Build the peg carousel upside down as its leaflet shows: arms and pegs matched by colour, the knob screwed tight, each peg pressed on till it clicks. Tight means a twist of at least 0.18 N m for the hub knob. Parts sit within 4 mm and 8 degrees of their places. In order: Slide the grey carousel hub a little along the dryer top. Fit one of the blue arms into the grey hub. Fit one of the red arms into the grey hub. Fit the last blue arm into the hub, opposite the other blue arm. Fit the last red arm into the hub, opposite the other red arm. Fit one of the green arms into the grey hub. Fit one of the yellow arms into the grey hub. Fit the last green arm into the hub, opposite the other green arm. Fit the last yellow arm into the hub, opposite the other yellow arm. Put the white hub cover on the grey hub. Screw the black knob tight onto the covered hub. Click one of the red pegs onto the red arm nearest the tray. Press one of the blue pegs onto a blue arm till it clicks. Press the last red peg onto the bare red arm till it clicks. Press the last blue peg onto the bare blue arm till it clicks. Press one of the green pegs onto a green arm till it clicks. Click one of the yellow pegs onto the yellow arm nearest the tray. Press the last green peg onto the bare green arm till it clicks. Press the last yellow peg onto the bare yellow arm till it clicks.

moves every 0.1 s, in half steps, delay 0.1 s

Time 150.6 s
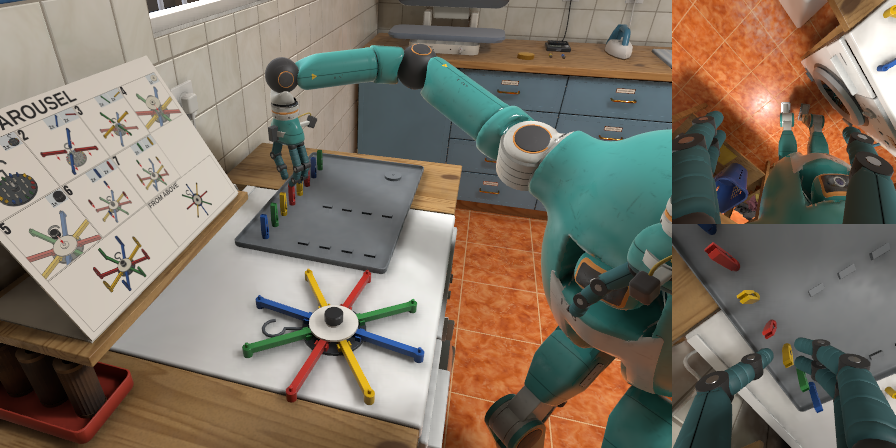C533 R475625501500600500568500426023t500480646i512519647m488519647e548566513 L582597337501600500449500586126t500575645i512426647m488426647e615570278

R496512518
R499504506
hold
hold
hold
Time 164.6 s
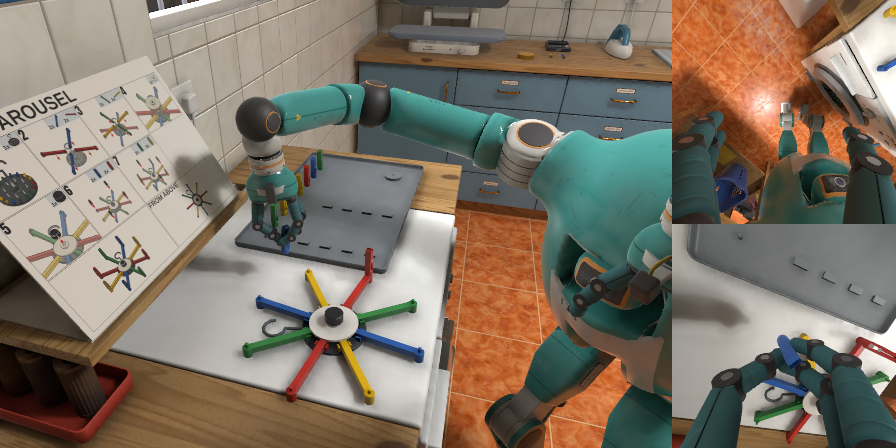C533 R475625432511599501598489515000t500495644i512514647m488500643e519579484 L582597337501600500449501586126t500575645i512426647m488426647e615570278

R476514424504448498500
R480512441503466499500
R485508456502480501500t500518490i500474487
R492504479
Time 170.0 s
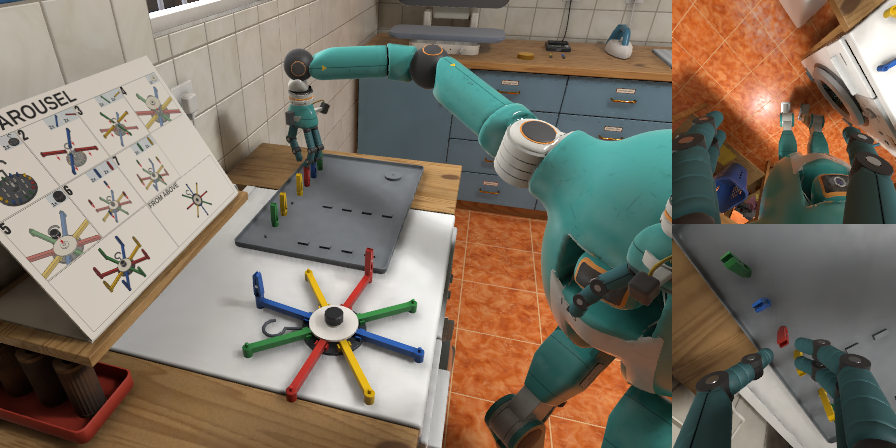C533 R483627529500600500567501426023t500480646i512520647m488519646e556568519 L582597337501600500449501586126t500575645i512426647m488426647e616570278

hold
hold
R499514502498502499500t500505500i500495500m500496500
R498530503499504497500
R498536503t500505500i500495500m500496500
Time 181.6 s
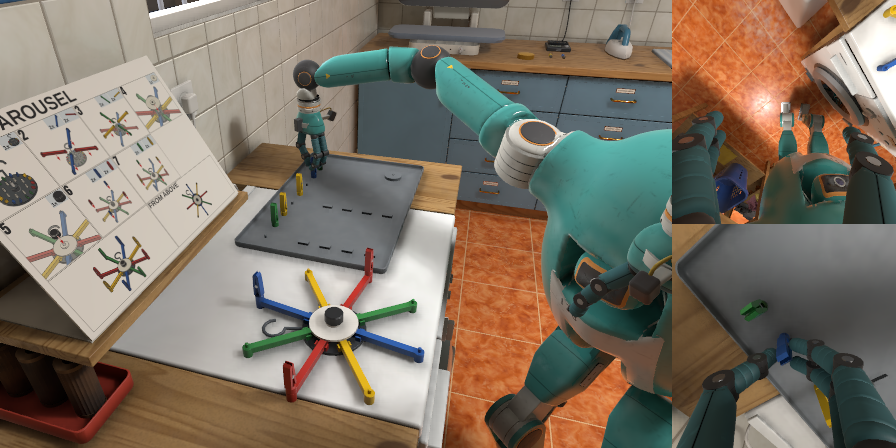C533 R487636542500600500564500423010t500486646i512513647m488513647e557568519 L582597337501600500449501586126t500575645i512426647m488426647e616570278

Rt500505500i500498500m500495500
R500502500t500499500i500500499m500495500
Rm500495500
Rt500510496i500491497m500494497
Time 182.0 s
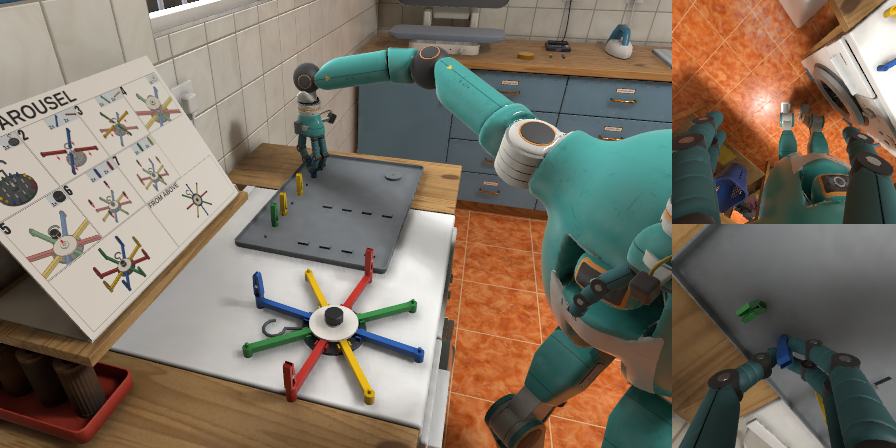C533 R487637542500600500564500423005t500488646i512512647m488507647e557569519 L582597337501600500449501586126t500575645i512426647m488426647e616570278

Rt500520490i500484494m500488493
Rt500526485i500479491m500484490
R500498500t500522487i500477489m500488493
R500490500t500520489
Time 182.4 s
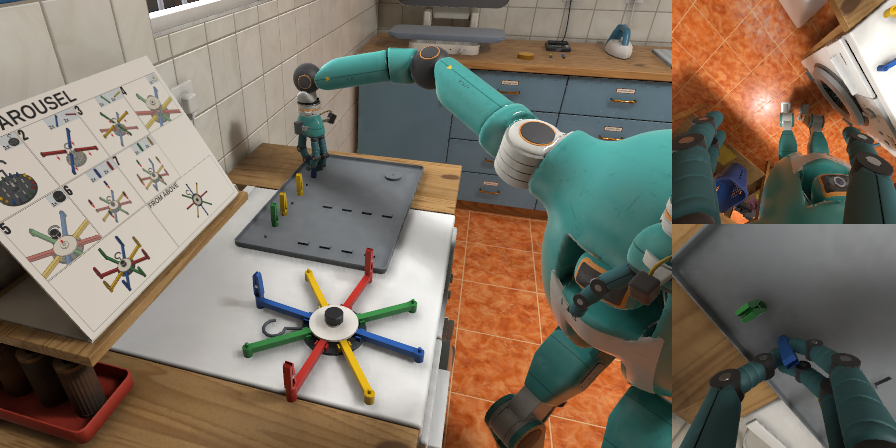C533 R487638542500600500564500423000t500493644i512513647m488499642e557569519 L582597337501600500449501586126t500575645i512426647m488426647e616570278

R500480496i500476488
R508468472500496500500e520500510
R519462443500490500500
R528468414500484500500
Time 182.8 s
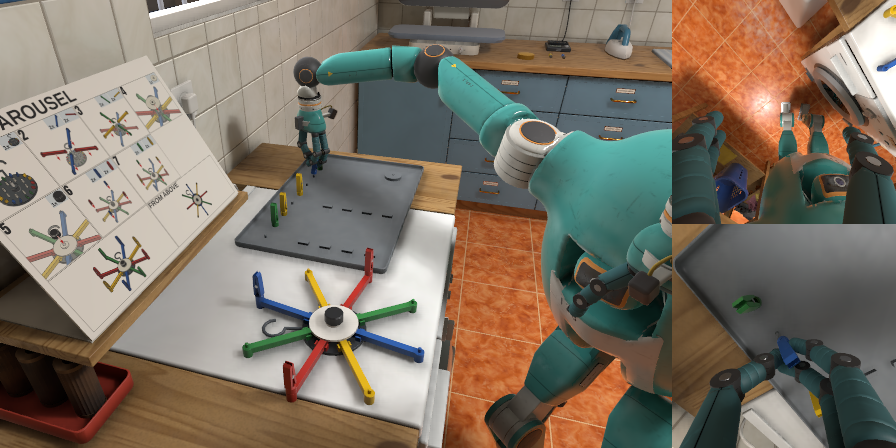C533 R488632537500600500566500425000t500494644i512513647m488499642e559568520 L582597337501600500449501586126t500575645i512426647m488426647e616570278

R535478395499480497500
R536484388499476497500e528496508
R536486386499474497500e517502506
R537486384498472496500e505504503
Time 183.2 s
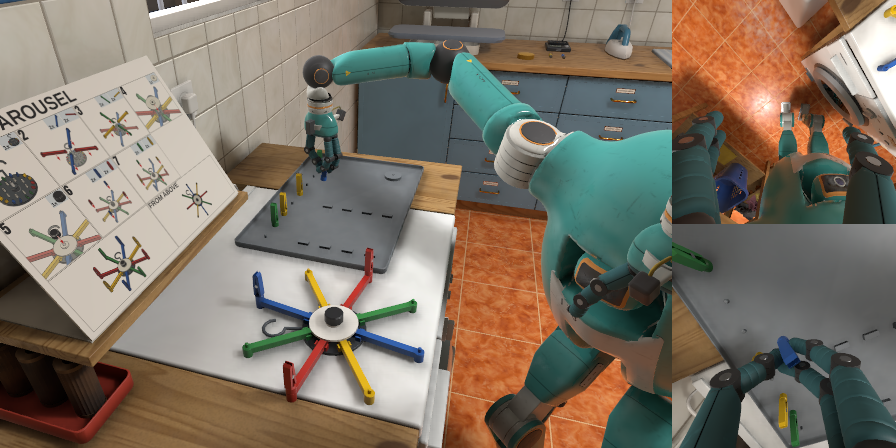C533 R495628514501600500578500437000t500494644i512513647m488499642e567566523 L582597337501600500449501586126t500575645i512426647m488426647e616570278

R536484386498470496500
R535484383498468496500
R537486384499468494500
R536486386500468496500t500518490i500475488
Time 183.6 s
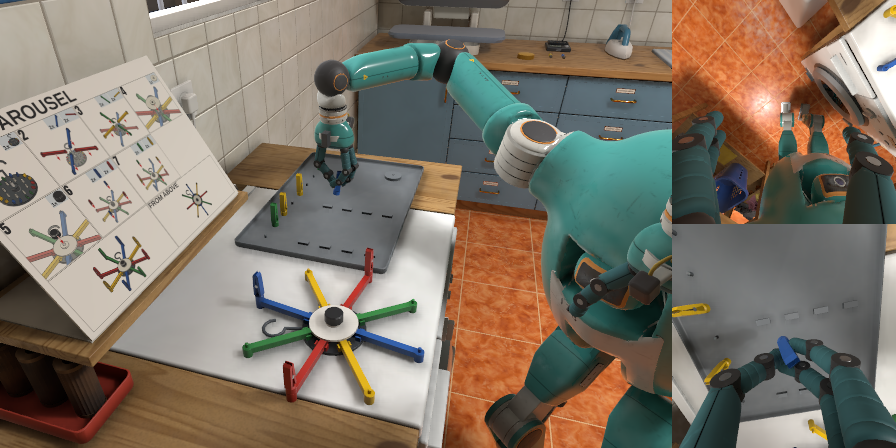C533 R503624488503600500590498456000t500494644i512513647m488499642e567566523 L582597337501600500449501586126t500575645i512426647m488426647e616570278

R534486385499466497500e454506483
R534486385498464496500e442508476
R536484386498466496500e434502466
R536484386500466496500e425500458
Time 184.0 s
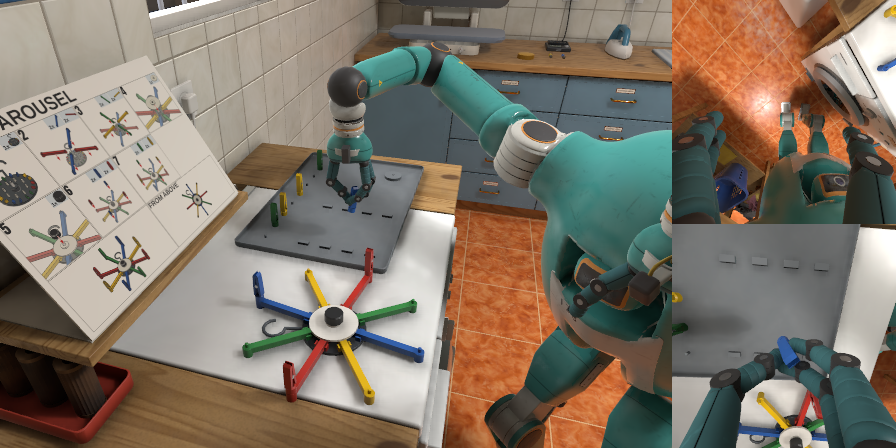C533 R511621462505600501598495481000t500494644i512513647m488499642e557567519 L582597337501600500449501586126t500575645i512426647m488426647e615570278

R534486385500464496500e417502444
R533486386501466498500e416500434
R536486386501466498500e416498419
R535484383499466497500
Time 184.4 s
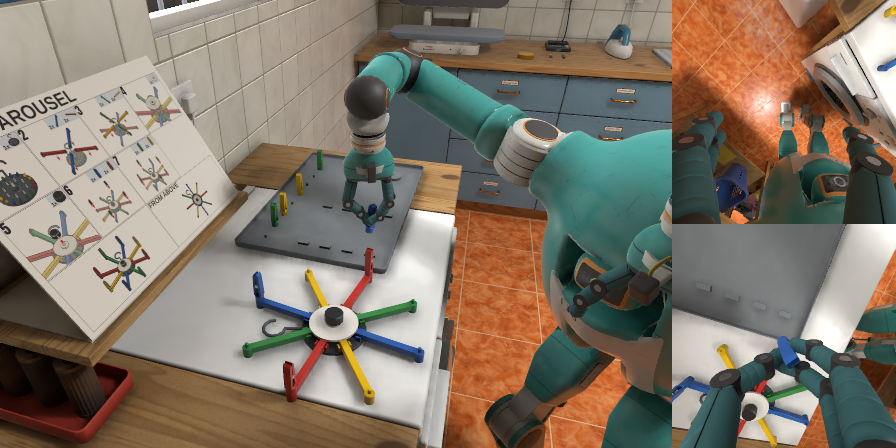C533 R518618437506600504599493508000t500494644i512513647m488499642e539567507 L582597337501600500449501586126t500575645i512426647m488426647e616570278

R535486383500468496500i500474487
R536486386500470496500
R536484386501470498500
R537484384501472498500e458488375
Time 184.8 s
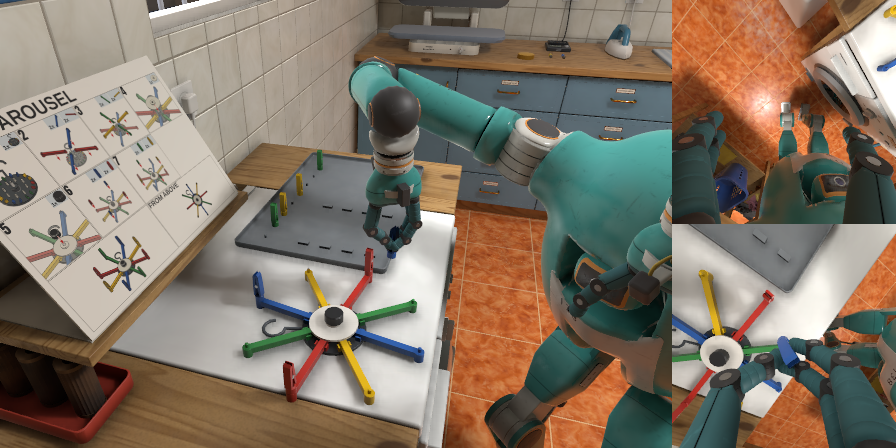C533 R526614411508599507594491532000t500494644i512513647m488499642e522566484 L582597337501600500449501586126t500575645i512426647m488426647e616570278

R537488384501474498500e471486376
R535500387501476498500
R531518397500478500500
R522550431498484499500
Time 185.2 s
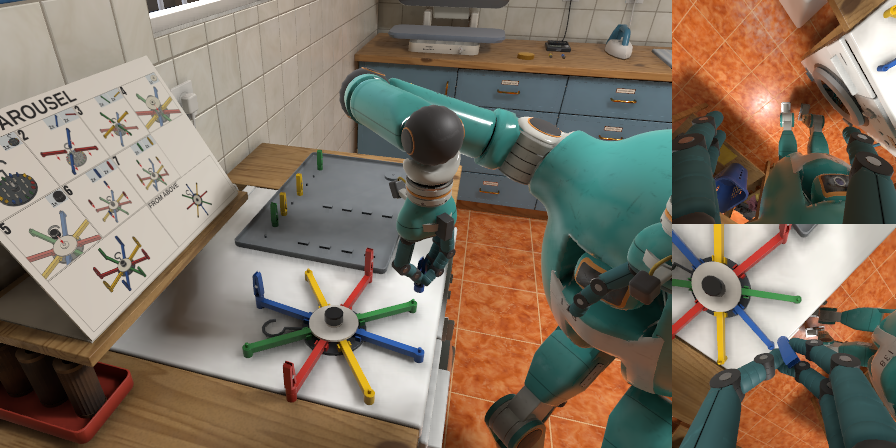C533 R534613386507599510586489549000t500494644i512513647m488499642e515564455 L582597337501600500449501586126t500575645i512426647m488426647e616570278

R510572469498490499500
R504570490t500517491i500474486
R501554498
R500528500
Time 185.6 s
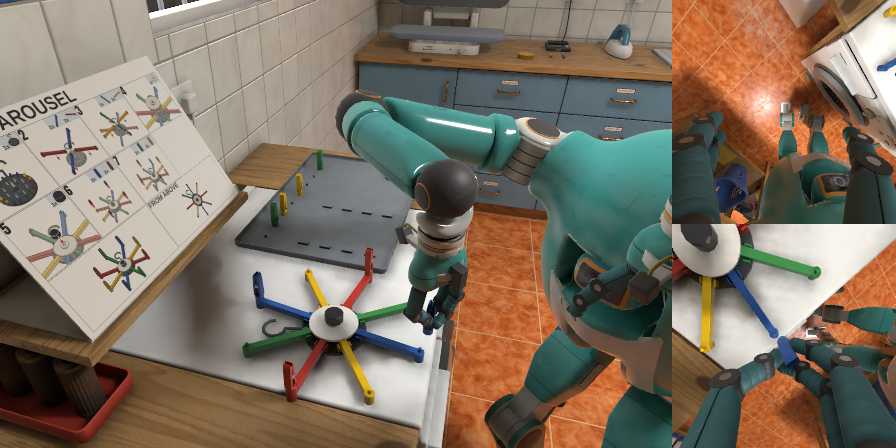C533 R536627379506599511583489555000t500493644i512513647m488499642e513571444 L582597337501600500449501586126t500575645i512426647m488426647e616570278

R500508500
hold
hold
hold
R490508494504498500500
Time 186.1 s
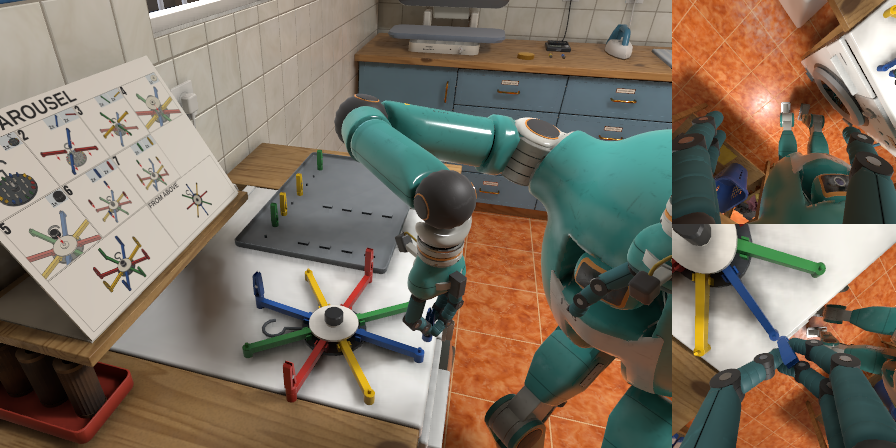C533 R536629379506599510583489555000t500493644i512512647m488499642e513573444 L582597337501600500449501586126t500575645i512426647m488426647e616570278

R482516487507498500500
R487518490506498499500
R495514497
R500512500
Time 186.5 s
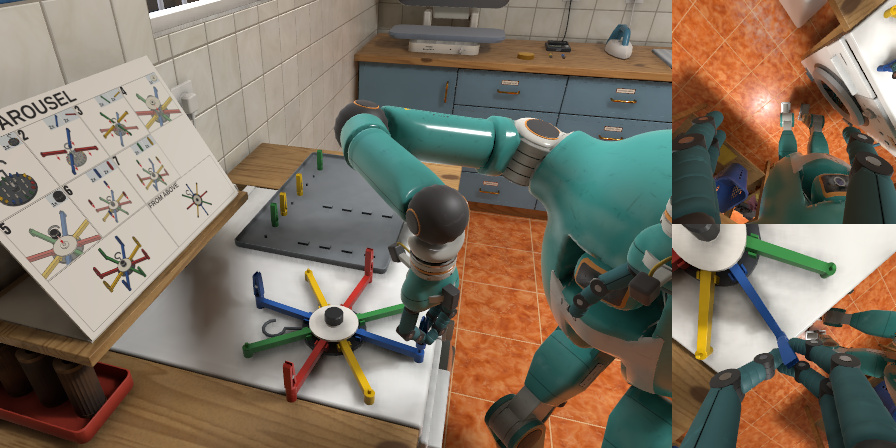C533 R533632377507599514582487556000t500493644i512512647m488499642e513574441 L582597337501600500449501586126t500575645i512426647m488426647e616570278

R500514500
R500516500
R500518500
R500520500e499502502
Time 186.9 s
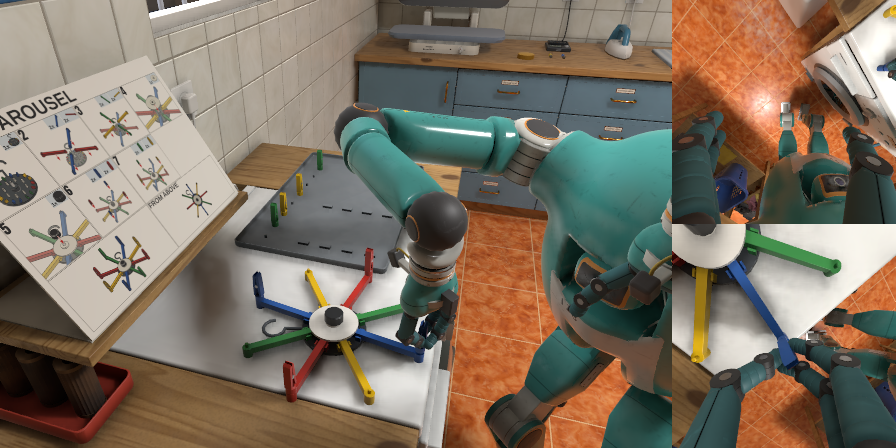C533 R534635377506599514582487556000t500493644i512512647m488499642e512575441 L582597337501600500449501586126t500575645i512426647m488426647e616570278

R500520500
hold
hold
R499514502
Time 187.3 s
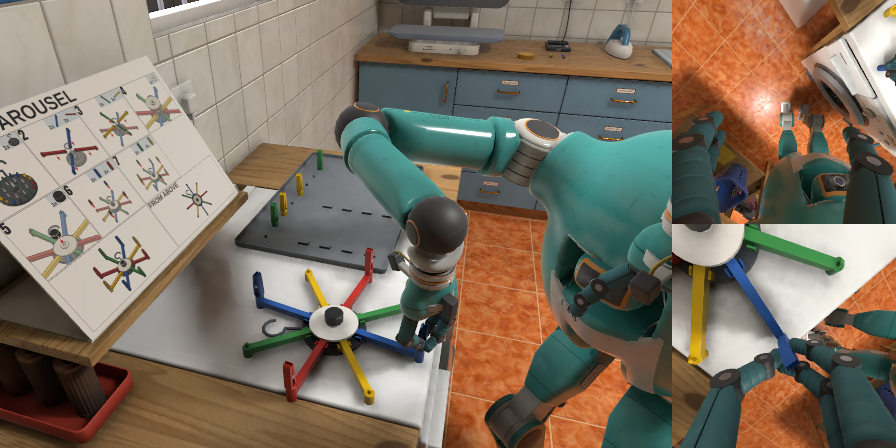C533 R533636377506599514582487556000t500493644i512512646m488499642e513575441 L582597337501600500449501586126t500575645i512426647m488426647e615570278

hold
Rt500512495i500479491m500494497
R502510501t500504498i500493497m500498499
R502506501t500499500i500501500m500501500
R500504500t500498500i500502500m500502500
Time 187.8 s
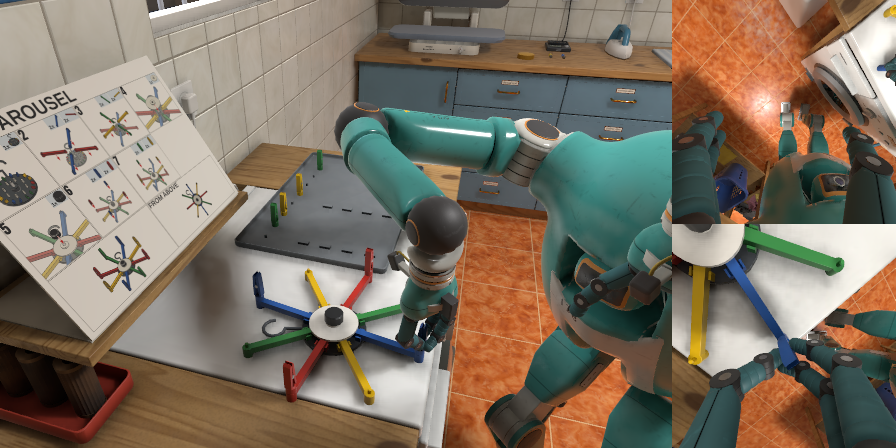C533 R533636377506599514582487556000t500493644i512513646m488499643e512575441 L582597337501600500449501586126t500575645i512426647m488426647e615570278

R500500500t500497500i500503500m500503500
R502490501t500496500i500503500m500504500
R502478501t500489501i500508500m500514502
R500464500t500489501i500507500m500515503
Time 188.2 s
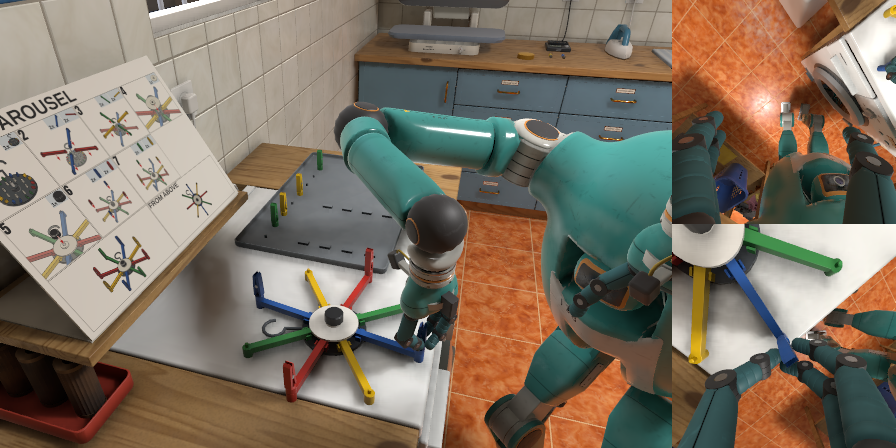C533 R534634377506599514582487556004t500489644i512517646m488503643e513575441 L582597337501600500449501586126t500575645i512426647m488426647e615570278

R496452502t500493501i500502500m500513503
R487442518500504500500m500508502
R473438540499510502500
R456460567499518502500
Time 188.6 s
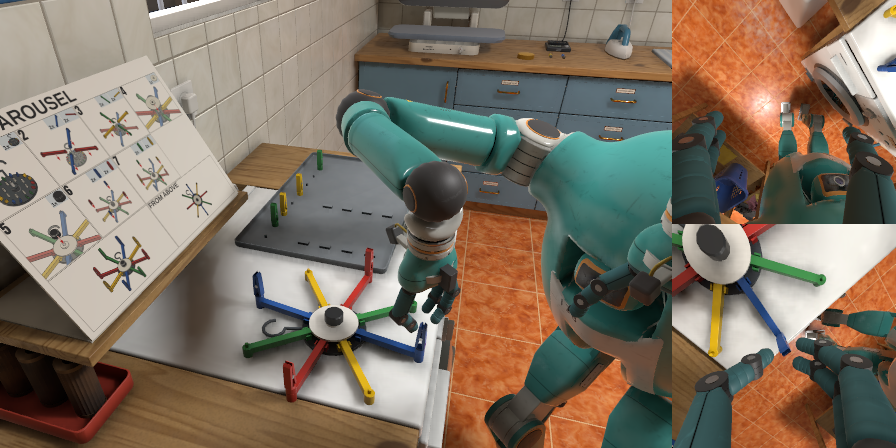C533 R532623380507599513583487554022t500480645i512521646m488517646e513570443 L582597337501600500449500586126t500575645i512426647m488426647e615570278

R441486588497528501500i500499500
R433500600497536501500
R433502600499538502500e522500613
R434504598498540503500e531498606
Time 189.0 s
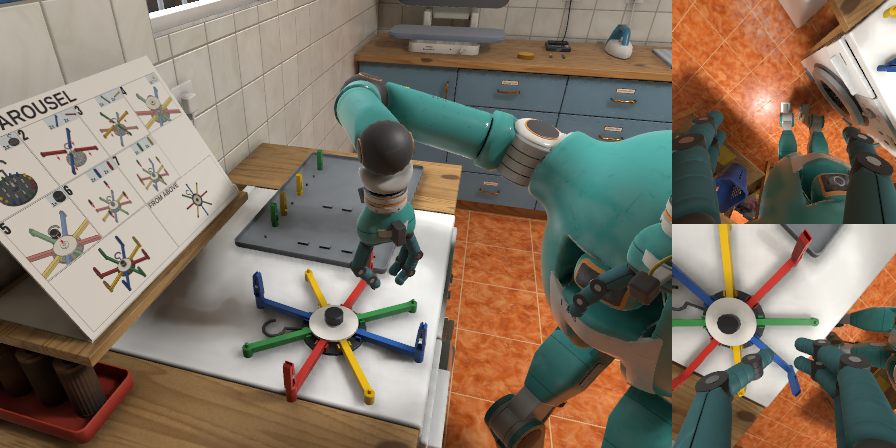C533 R519620399508599509594489534022t500480645i512520646m488518646e515569464 L582597337501600500449500586126t500575645i512426647m488426647e616570278

R434504598498542503500e536500598
R433504600498546503500e539500585
R433504600497548505500
R434504598499548506500
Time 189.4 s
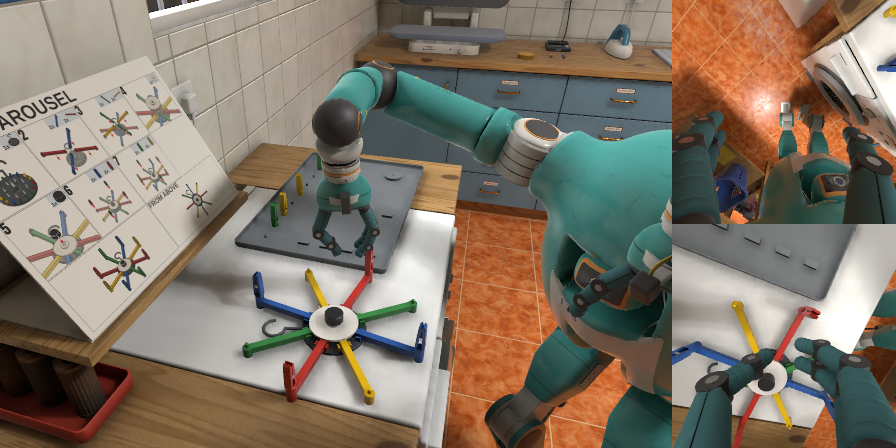C533 R504620421508600504600492501022t500480645i512520646m488519646e523569486 L582597337501600500449500586126t500575645i512426647m488426647e616570278

R434504598500548504500
R433502600500546504500
R433502600500546504500
R433504597500544504500
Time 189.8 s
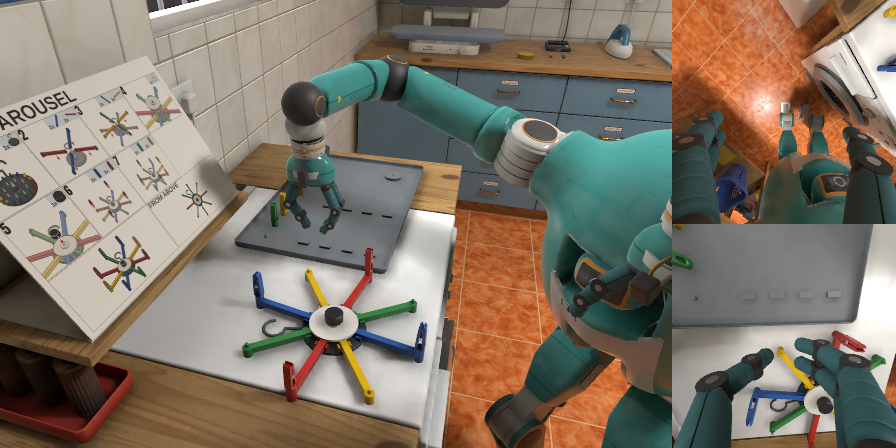C533 R489621444506600501594495466022t500480645i512520646m488519646e532569499 L582597337501600500449500586126t500575645i512426647m488426647e616570278

R434504595501542506500t500499500
R435504596501540506500
R438504593500536504500
R442508586500530504500
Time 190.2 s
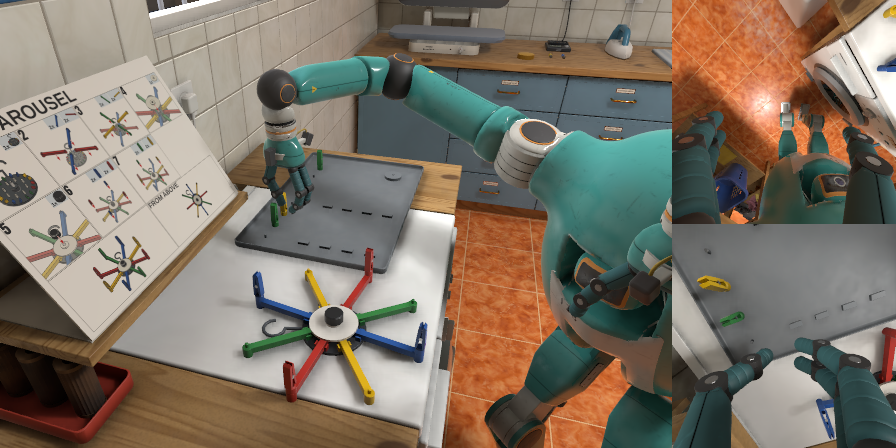C533 R475622465503600499578497438023t500479645i512520646m488519646e536569504 L582597337501600500449500586126t500575645i512426647m488426647e616570278

R451512571502522504500
R466522547503514502500
R481528526502508501500
R491518511
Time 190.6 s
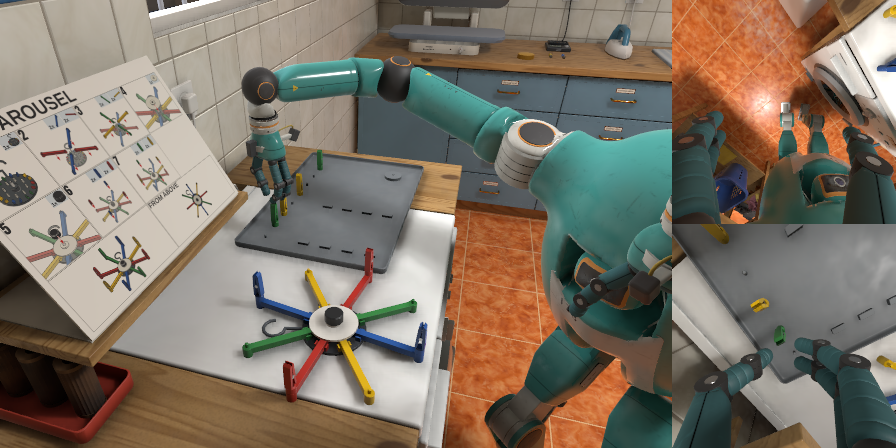C533 R466626479501600500568499427023t500479645i512520646m488519646e535571504 L582597337501600500449501586126t500575645i512426647m488426647e616570278

R498506503
hold
hold
hold
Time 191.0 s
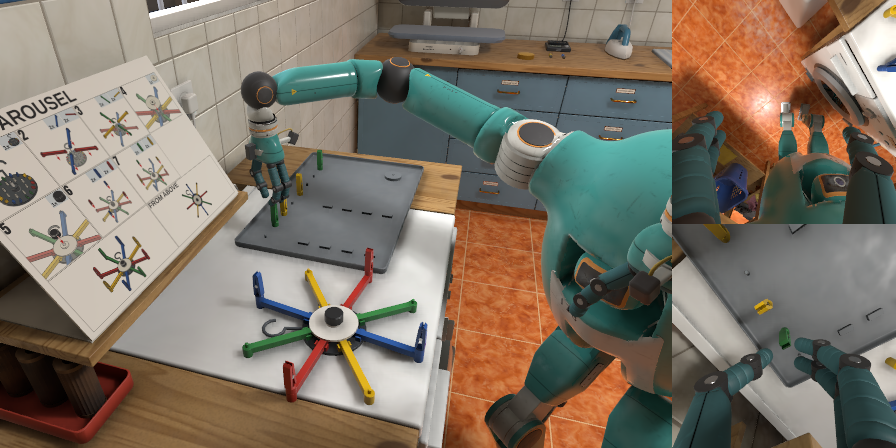C533 R465627480501600500567500426023t500479645i512520646m488519646e535571504 L582597337501600500449501586126t500575645i512426647m488426647e616570278

R499522497499502502500t500505500i500495500m500496500
R500544496499504502500
R501544498
R500534500t500505500i500495500m500496500
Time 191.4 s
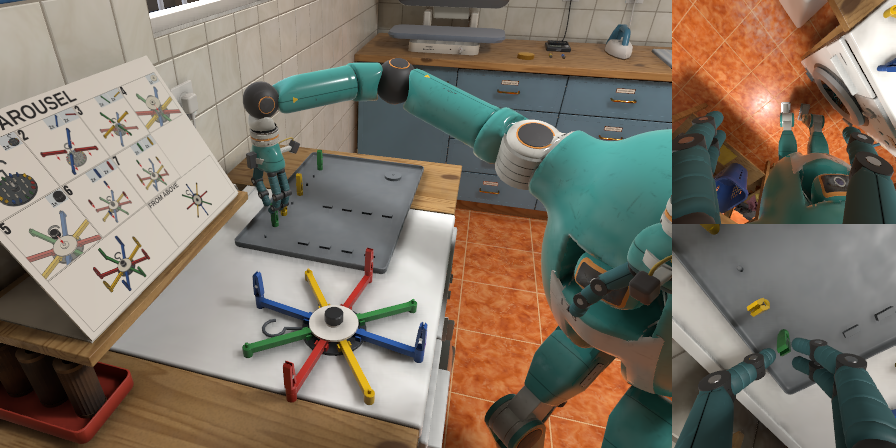C533 R465633480500600500566500425016t500483645i512516646m488516646e535572504 L582597337501600500449501586126t500575645i512426647m488426647e616570278

R500524500t500504500i500495500m500496500
R501514498t500504500i500495500
R501506498t500504500i500495500m500496500
Rt500499500i500499500m500496500
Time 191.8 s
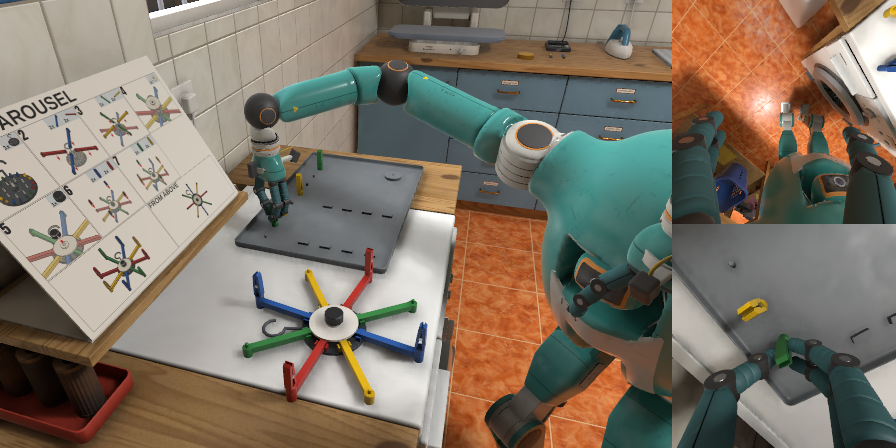C533 R465637480500600500566500425008t500487645i512511647m488512646e535573505 L582597337501600500449501586126t500575645i512426647m488426647e616570278

Rt500499500
Ri500501500m500496501
Rm500496501
Rt500501500i500499500m500498500
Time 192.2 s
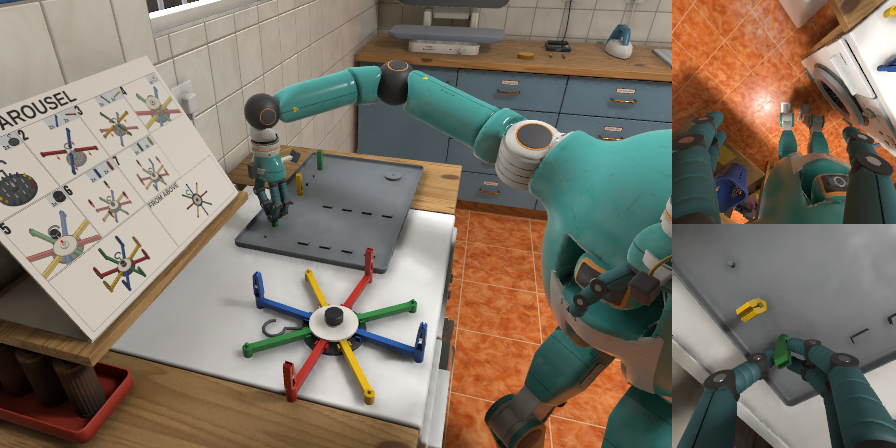C533 R465637480500600500566500425007t500486646i512511647m488508647e535573505 L582597337501600500449501586126t500575645i512426647m488426647e616570278

Rt500510496i500492497m500495497
Rt500519491i500484493m500488493
R500498500t500525487i500479490m500483491
R500490500t500521488i500478489m500487493
